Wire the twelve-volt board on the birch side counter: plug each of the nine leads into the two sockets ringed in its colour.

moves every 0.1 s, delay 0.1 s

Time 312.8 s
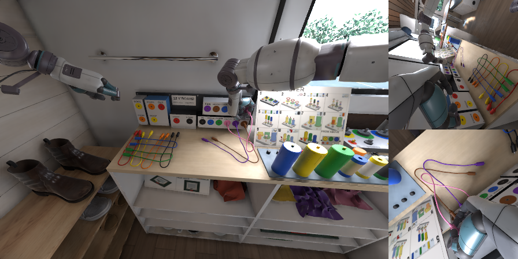C535 R573579399586543529454589505000t525544633i527573635m509556578e611506308 L417552374506577564400500509014t524466633i526417635m509446593e335536251 E500535

hold
hold
hold
R500499504t503525485i505476484
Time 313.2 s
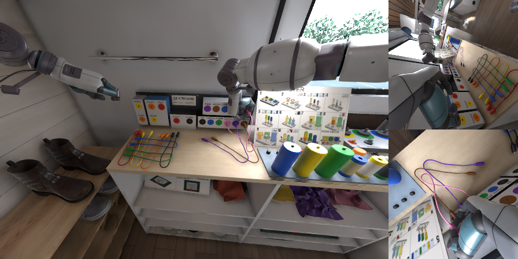C535 R573579399586543529454589505000t525544633i527573635m509556578e611506308 L417552374506577564400500509014t524466633i526417635m509446593e335536251 E500535

R500499505t503527483i506474482
R500499507t503528483
R500499508i506473482
hold
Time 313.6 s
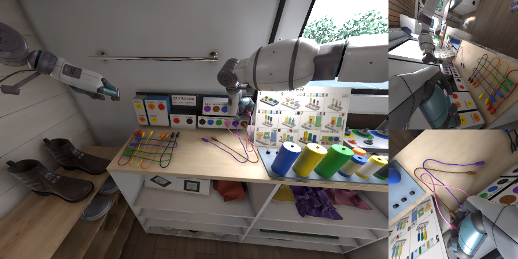C535 R573579401586543529454589505000t525545633i527573635m509556578e610507309 L417552374506577564400500509014t524466633i526417635m509446593e335536251 E500535

Rt503528482
R500499503
R500499502
hold
hold
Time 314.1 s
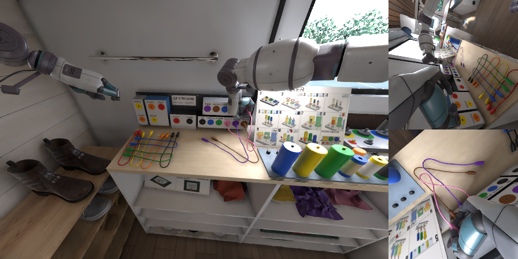C535 R573579400586543529454589505000t525545633i527573636m509556578e611507308 L417552374506577564400500509014t524466633i526417635m509446593e335536251 E500535

hold
Rt501515492i503485492
R499499502t500499500i500499500
Ri500501500
Rt500499500
Ri500501500
Rt500499500i500501500
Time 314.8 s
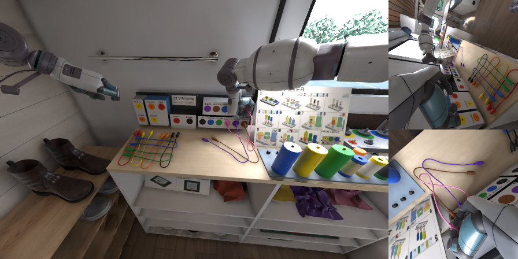C535 R573579401586543529454589505002t525543634i527575636m508556578e611507308 L417552374506577564400500509014t524466633i526417635m509446593e335536251 E500535

Rt500495500i499505500m500500501
Rt499490501i499509499m500501505
Rt499491500m500498510
Rt499495500i499503500m500499514
Rt500499499
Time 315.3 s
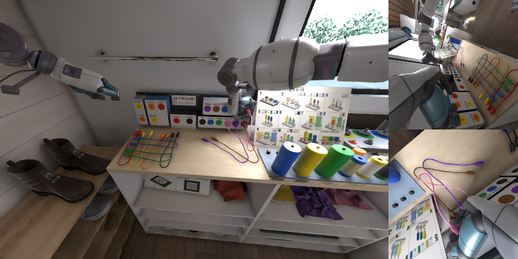C535 R573579401585543530454589505015t524533634i526583635m508554588e611507308 L417552374506577564400500509014t524466633i526417635m509446593e335536251 E500535

R500501501500501500500i500499500m500501509
R497499501t500501500m500501508
R491496500e492493502
R483492499m500501504
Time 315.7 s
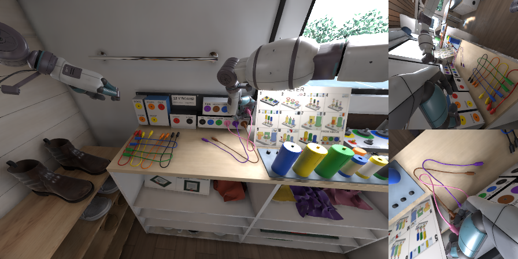C535 R571579400585543529454588505014t524534633i526582635m508554598e609506309 L417552374506577564400500509014t524466633i526417635m509446593e335536251 E500535

R478488497m500500503
R479489496m500500502
R485492497m500500498
R492496498m500500496
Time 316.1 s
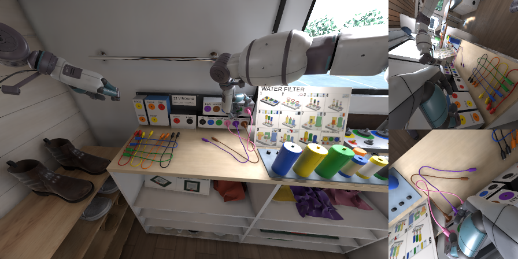C535 R564575399586543529454589505014t524534634i526582635m508555601e606504310 L417552374506577564400500509014t524466633i526417635m509446593e336536251 E500535

hold
Rm500499497
Rm500499497
hold
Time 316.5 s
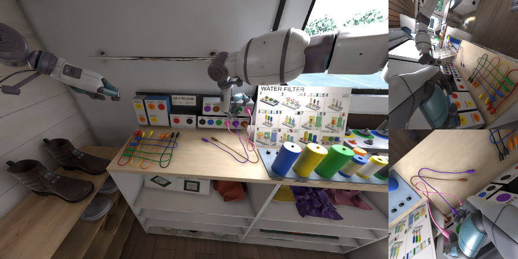C535 R563574399586543529454589505013t524535634i526582635m508554596e605503310 L417552374506577564400500509014t524466633i526417635m509446593e335536251 E500535

Rm500500498
hold
R500499498500500502500 L505503500500498500500
R501496495501500505500m500500499 L514507501499495500500
R503492490502499508500 L525513502499492500500
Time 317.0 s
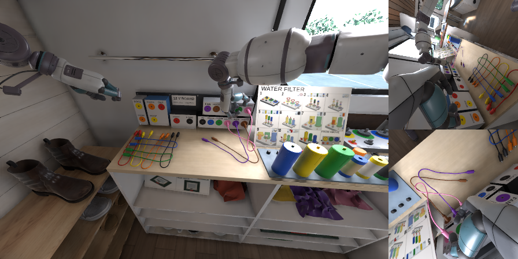C535 R562574398585544529452588505013t524535634i526582635m508554594e605503310 L418553374505577564400500507014t524466633i526417635m509446593e336536251 E500535

R506490486502498512500 L534517503498489500500
R507488482503498515500e537499477 L541522504498486500500
R507486480504498517500e542499471 L547525505498484500500
R507484478504498518500 L550527505498483499500
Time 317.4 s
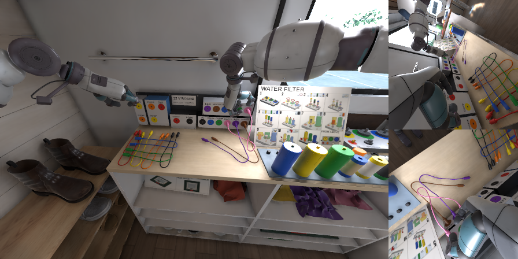C535 R564570392576557533438578508013t524535634i526582635m508554593e617503303 L432560375494579561400500490014t524466633i526417635m509446593e338536257 E500535

R507485477504498518500 L551527505498482499500
R508485478505497518500 L551528506498482499500e524500542
R508486478506497518500 L551528506498482499500e529502546
R508485478506497518500 L551528506498482499500e533505548
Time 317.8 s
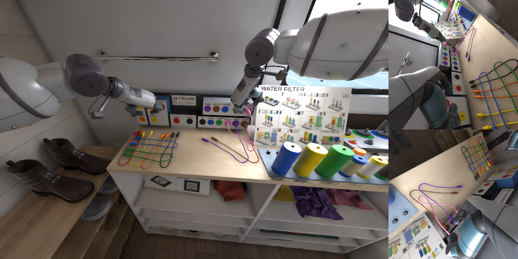C535 R566563382556572541419557510013t524535634i526582635m508554593e638506286 L454573377478581554407500462014t524466633i526417635m509446593e348536276 E500535

R508486477506498518500 L551529506497482498500e538510550
R507486477506497518500 L551528506498482498500e543510550
R508487477506497518500 L551528506498482499500e548512550
R508486478507497518500 L551528507498482499500e552512548
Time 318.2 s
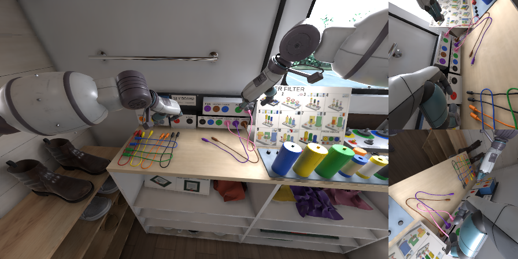C535 R568558374538578549408538511013t524535634i526582635m508554593e650512274 L472583379469584545418500443014t524466633i526417635m509446593e360539291 E500535

R508487477507497517500 L550529507498482498500e555514545
R507488479508497516500 L550529507499482498500e557515541
R506489481507498515500 L549529506499482498500e561517538
R505491485506498512500 L547527506499483498500e558516532
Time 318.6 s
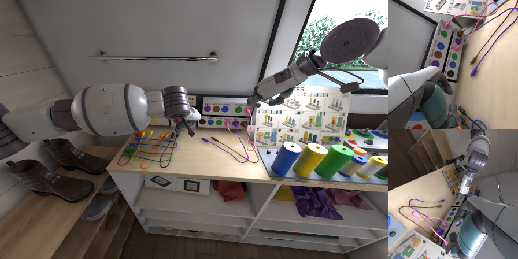C535 R570552365516579559401512510013t524535634i526582635m508554593e663522254 L494596381461586532437501422014t524466633i526417635m509446593e388546313 E500535

R504495489504499508500 L543526505498484499500
R502496492503499506500 L534520505499487499500
R502497494502499505500 L524514503499491499500
R501497495502499504500 L516510503500494499500
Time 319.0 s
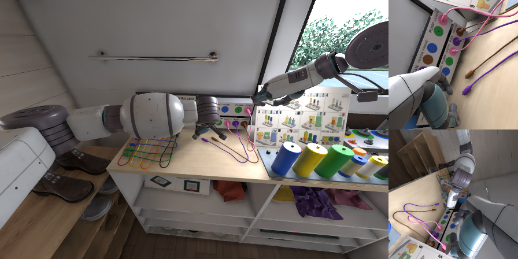C535 R571550361508577563400502509013t524535634i526582635m508554593e666526246 L508604382457587523453500412014t524466633i526417635m509446593e406552321 E500535

L514508502500495499500
L511507501500496500500
L506504501
hold
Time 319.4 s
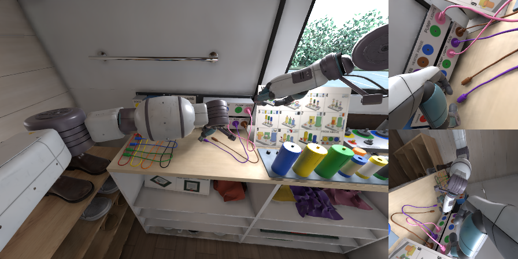C535 R571550361506576564400500509013t524535634i526582635m508554593e667526244 L513607383456588520458500409014t524466633i526417635m509446593e413554323 E500535

hold
R500500499
hold
hold
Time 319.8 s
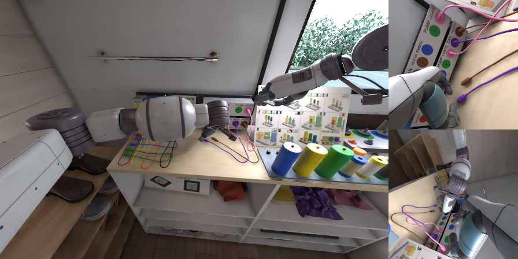C535 R571550361506576564400500509013t524535634i526582635m508554593e667526244 L513607383456588520458500409014t524466633i526417635m509446593e413554323 E500535

hold
L500507500e500500500
L500514500499500499500
L501516499497500495500
L501514499496500491500
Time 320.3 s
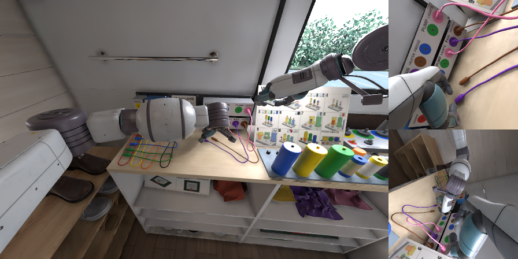C535 R571550361506576564400500509013t524535634i526582635m508554593e667527244 L513610383456588520458500409014t524466633i526417635m509446593e413555323 E500535

L501510499494500487500
L502510499493501485500
L502507500494500485500
L502507499495500488500e487510493
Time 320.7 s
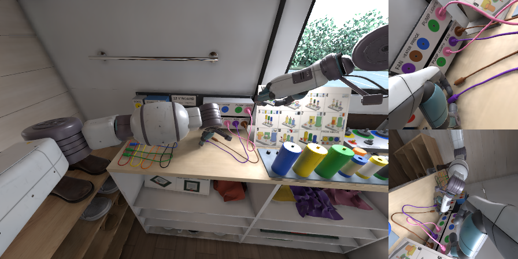C535 R571550361506576564400500509013t524535634i526582635m508554593e667527244 L515615382473596512458499409014t524466633i526418635m509446593e406563319 E500535

L501506499496500492500i500500501
L501505499497501495500
hold
Lt500499500
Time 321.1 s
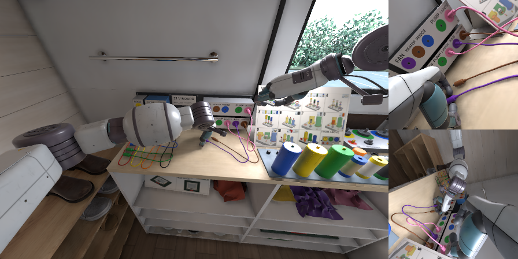C535 R571550361506576564400500509013t524535634i526582635m508554593e667527245 L515616382484598508458500409013t524466633i526418634m509446593e403564318 E500535

L501505499t500495500i500504501
hold
hold
Li500503501
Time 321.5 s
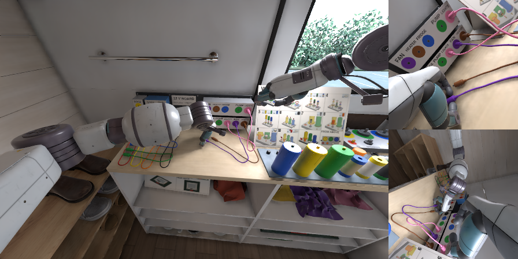C535 R571550361506576564400500509013t524535634i526582635m508554593e667527245 L516616382485599508457500410008t524462633i526421634m509446593e403565318 E500535

Li500503501
Lt500499500i500503501
Lt500497500i500503501
Li500503501
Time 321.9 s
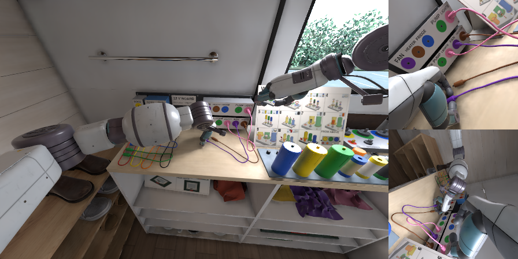C535 R571550361506576564400500509013t524535634i526582635m508554593e667527245 L516616382485599508457500410005t524460633i527424634m509446593e403565318 E500535

Lt500497500i500503501
Lt500501500i500500501
Lt501500500
Lt501498499i500502500m500500497
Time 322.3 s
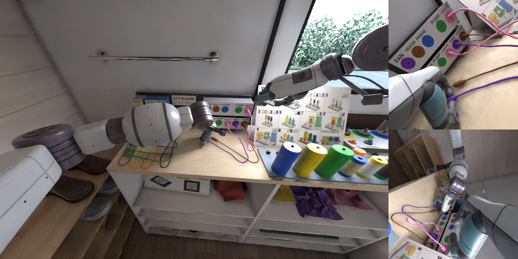C535 R571550361506576564400500509013t524535634i526582635m508554593e667527245 L516616382485599507457500410002t524458633i527426634m509446593e403565318 E500535

Lt501496498i501503499m500501496
hold
Lt500496499i500503500m500500496
Lm500500496
